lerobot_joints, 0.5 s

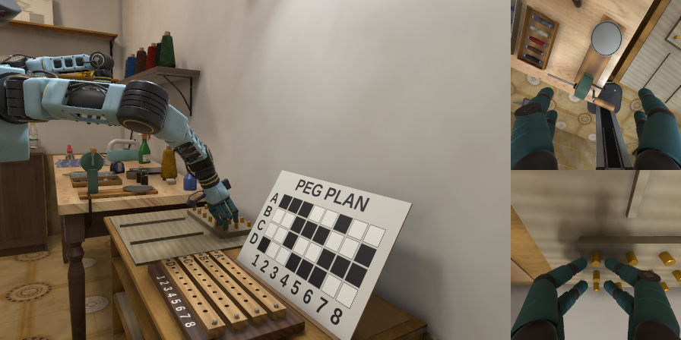R joints 91 74 -117 96 -119 49 153, 520 -457 56, 39 -19 -90, 44 90 0, 23, tips 19 -19 131, 19 20 131, -19 19 131, -19 -20 131. L joints 117 31 -97 89 -67 97 -32, 480 110 340, 0 0 -100, 0 -100 0, 112, tips 19 66 131, 19 -66 131, -19 -66 131, -19 66 131. Torso joints 664. Base. Camera -326 -1101 383, 83 54 -15, 55 -84 4
{"right_j1.pos": 91.1, "right_j2.pos": 74.2, "right_j3.pos": -117.3, "right_j4.pos": 96.4, "right_j5.pos": -118.7, "right_j6.pos": 49.2, "right_j7.pos": 153.4, "right_grip.pos": 20, "right_thumb_x.pos": 18.6, "right_thumb_y.pos": -19.2, "right_thumb_z.pos": 130.7, "right_index_x.pos": 18.6, "right_index_y.pos": 19.7, "right_index_z.pos": 130.8, "right_middle_x.pos": -18.6, "right_middle_y.pos": 19.3, "right_middle_z.pos": 130.5, "right_ring_x.pos": -18.6, "right_ring_y.pos": -19.8, "right_ring_z.pos": 130.8, "left_j1.pos": 117.0, "left_j2.pos": 30.7, "left_j3.pos": -97.5, "left_j4.pos": 88.5, "left_j5.pos": -67.1, "left_j6.pos": 97.1, "left_j7.pos": -32.2, "left_grip.pos": 100, "left_thumb_x.pos": 18.6, "left_thumb_y.pos": 66.1, "left_thumb_z.pos": 131.0, "left_index_x.pos": 18.6, "left_index_y.pos": -66.1, "left_index_z.pos": 131.1, "left_middle_x.pos": -18.6, "left_middle_y.pos": -66.1, "left_middle_z.pos": 131.1, "left_ring_x.pos": -18.6, "left_ring_y.pos": 66.1, "left_ring_z.pos": 131.0, "t1.pos": 664.3, "forward.pos": 0.0, "left.pos": 0.0, "turn_left.pos": 0.0}

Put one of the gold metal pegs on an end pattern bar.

{"right_j1.pos": 90.4, "right_j2.pos": 73.9, "right_j3.pos": -117.4, "right_j4.pos": 96.0, "right_j5.pos": -119.2, "right_j6.pos": 48.5, "right_j7.pos": 154.1, "right_grip.pos": 14, "right_thumb_x.pos": 18.6, "right_thumb_y.pos": -15.2, "right_thumb_z.pos": 130.7, "right_index_x.pos": 18.6, "right_index_y.pos": 15.7, "right_index_z.pos": 130.8, "right_middle_x.pos": -18.6, "right_middle_y.pos": 15.3, "right_middle_z.pos": 130.5, "right_ring_x.pos": -18.6, "right_ring_y.pos": -15.8, "right_ring_z.pos": 130.8, "left_j1.pos": 117.0, "left_j2.pos": 30.7, "left_j3.pos": -97.5, "left_j4.pos": 88.5, "left_j5.pos": -67.1, "left_j6.pos": 97.1, "left_j7.pos": -32.2, "left_grip.pos": 100, "left_thumb_x.pos": 18.6, "left_thumb_y.pos": 66.1, "left_thumb_z.pos": 131.0, "left_index_x.pos": 18.6, "left_index_y.pos": -66.1, "left_index_z.pos": 131.1, "left_middle_x.pos": -18.6, "left_middle_y.pos": -66.1, "left_middle_z.pos": 131.0, "left_ring_x.pos": -18.6, "left_ring_y.pos": 66.1, "left_ring_z.pos": 131.0, "t1.pos": 664.3, "forward.pos": -0.2, "left.pos": -0.1, "turn_left.pos": 0.0}
